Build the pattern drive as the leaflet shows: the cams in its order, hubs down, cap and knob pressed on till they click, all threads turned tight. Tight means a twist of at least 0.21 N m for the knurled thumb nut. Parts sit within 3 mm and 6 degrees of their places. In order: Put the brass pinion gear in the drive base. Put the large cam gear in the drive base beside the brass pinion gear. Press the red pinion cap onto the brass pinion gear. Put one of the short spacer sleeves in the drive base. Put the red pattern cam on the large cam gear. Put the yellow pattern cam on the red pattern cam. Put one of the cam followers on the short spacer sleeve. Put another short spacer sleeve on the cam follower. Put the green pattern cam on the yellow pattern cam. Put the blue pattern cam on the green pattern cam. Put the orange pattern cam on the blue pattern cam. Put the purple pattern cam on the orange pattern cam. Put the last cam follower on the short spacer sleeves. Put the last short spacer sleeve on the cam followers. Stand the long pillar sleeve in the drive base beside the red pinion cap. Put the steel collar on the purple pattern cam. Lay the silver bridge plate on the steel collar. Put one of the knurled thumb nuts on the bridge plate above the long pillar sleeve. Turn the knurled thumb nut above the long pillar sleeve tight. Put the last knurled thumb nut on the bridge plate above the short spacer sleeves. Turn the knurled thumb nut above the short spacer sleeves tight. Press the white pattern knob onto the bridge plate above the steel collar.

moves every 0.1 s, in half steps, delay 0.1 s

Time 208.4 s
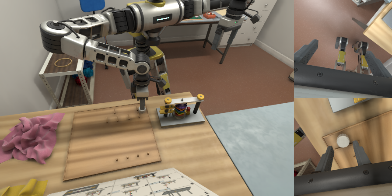C544 R500633367500600500507500400045e431554369 L595584421500600500416500446110e633544481

R500500500500500500500
hold
R500500500
R500510500
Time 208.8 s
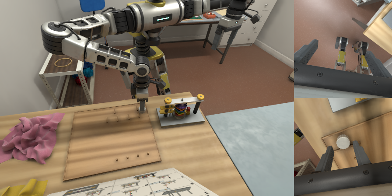C544 R500634368500600500508500400045e431555368 L595584421500600500416500446110e633544481

R500522500e505514497
R500528497e505524497
R499528498
R500522500
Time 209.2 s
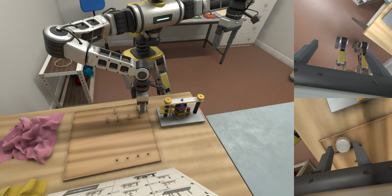C544 R500639367500600501507500400045e432558368 L595584421500600500416500445110e633544481

R500514500
hold
R500502500498500501460
R500500500498500501460
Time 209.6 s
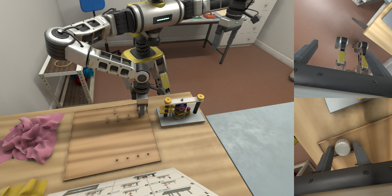C544 R500641367500600500507500400033e433559367 L595584421500600500416500446110e633544481

R500500500500500500467
hold
R500496500
R501478502
R506452501
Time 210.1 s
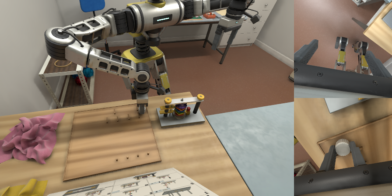C544 R500639367500600500507500400033e432559368 L595584421500600500416500446110e633544481

R520418498500498500500
R539394492500496500500
R563392489501492502500e548448481
R587402487501490502500e579442473
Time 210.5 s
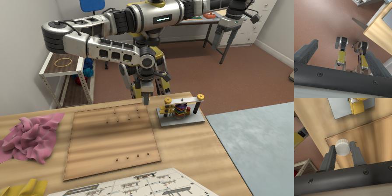C544 R508619366500600500511500401033e437551366 L595584421500600500416500446110e633544481

R604418485500492500500e599448474
R616438484500492500500
R622466482500494500500
R618494482499496498500
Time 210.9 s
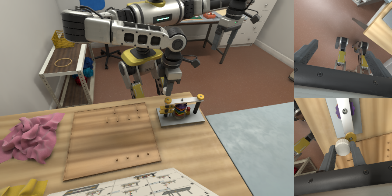C544 R532605362499600500516501401033e461542361 L595584421500600500416500446110e633544481

R580522488
R537536493
R509528496499500498500
hold
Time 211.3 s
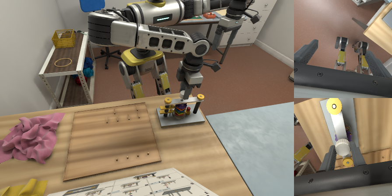C544 R544610361500600500517500401033e472544360 L595584421500600500416500446110e633544481

hold
hold
R497504500
R497508500
R497512500
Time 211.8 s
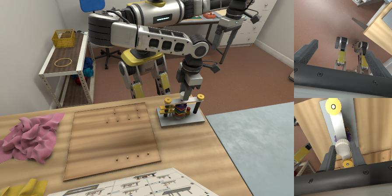C544 R543611361500600500517500402033e472545360 L595584421500600500416500446110e633544481

R500514500
R500510500
hold
hold
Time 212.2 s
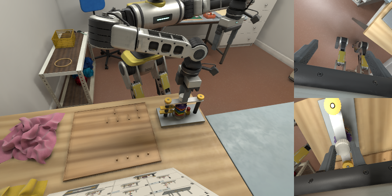C544 R543613361500600500517500402033e472546360 L595584421500600500416500446110e633544481

R500506500
R500514500
R500518500
R500518500
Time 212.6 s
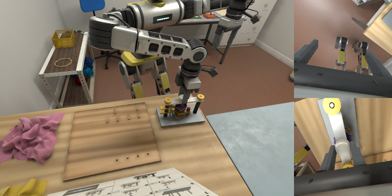C544 R543615361500600500517500402033e472546360 L595584421500600500416500446110e633544481

R500524500
R500528500
R500528500
R500526500
R500512500
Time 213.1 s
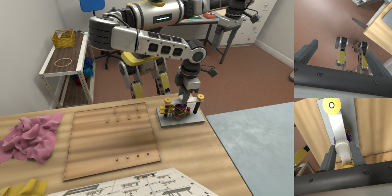C544 R543615361501600499517499401033e472547360 L595584422500600500416500446110e633544481

R500498500e500488503
R500494500e500488503
hold
hold
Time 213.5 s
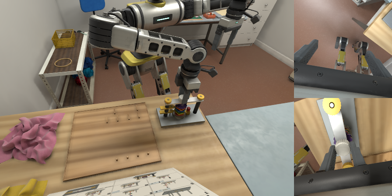C544 R543615361500600499517499401033e472546360 L595584421500600500416500445110e633544481

hold
R500496500
R500500500501500502513
hold
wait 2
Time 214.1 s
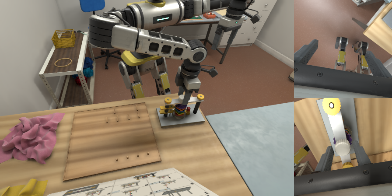C544 R543615361500600499517499401046e472546360 L595584421500600500416500446110e633544481

R500498500
R500476500
R500448503
R495422513
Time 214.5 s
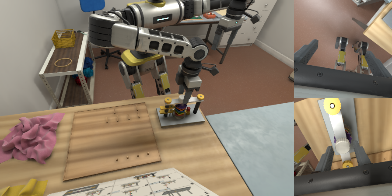C544 R543609361500600500517500401046e472543360 L595584421500600500416500446110e633544481

R491410526
R489422533
R490444531
R494472519
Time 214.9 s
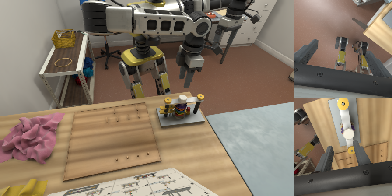C544 R541593367500600500517500401046e469536363 L595584421500600500416500446110e633544481

hold
R500500500
hold
hold
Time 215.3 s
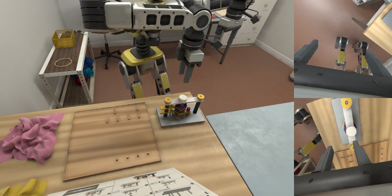C544 R541592368500600500517500401046e469536363 L595584421500600500416500446110e633544481

hold
hold
hold
hold
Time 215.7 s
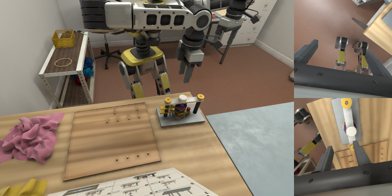C544 R541592368500600500517500401046e469536363 L595584421500600500416500446110e633544481

hold
hold
hold
hold
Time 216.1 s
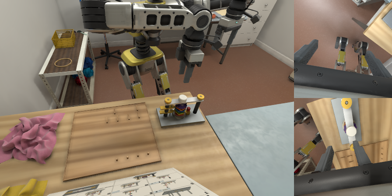C544 R541592368500600500517500401046e469536363 L595584421500600500416500446110e633544481

done
